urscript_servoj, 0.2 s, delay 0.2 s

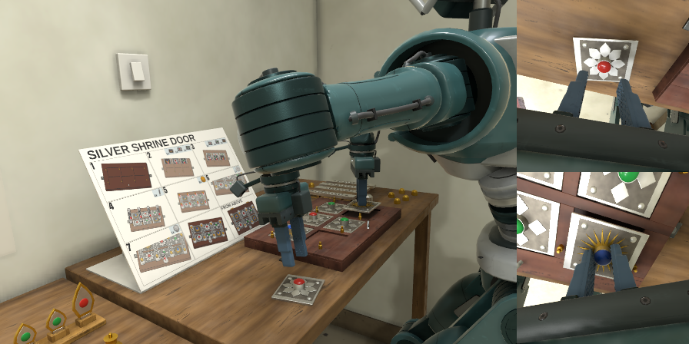R joints 83 38 -100 132 -103 83 -115, 297 -109 62, 0 0 -100, 50 -86 0, 21. L joints 76 82 -92 137 -95 86 -121, 257 295 70, -17 -1 -99, 6 -100 0, 37. Torso joints 348. Base. Camera -88 834 359, 60 -77 -21, -80 -60 -5
servoj([1.4564, 0.6681, -1.7452, 2.3040, -1.8048, 1.4548, -2.0105]) # right
rq_move(207) # right
servoj([1.3238, 1.4280, -1.6028, 2.3916, -1.6496, 1.4951, -2.1198]) # left
rq_move(168) # left
set_torso([0.348])
set_base([0.000, 0.000, 0.0000])

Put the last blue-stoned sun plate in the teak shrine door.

servoj([1.4180, 0.6669, -1.7723, 2.2843, -1.8585, 1.4265, -2.0115]) # right
rq_move(254) # right
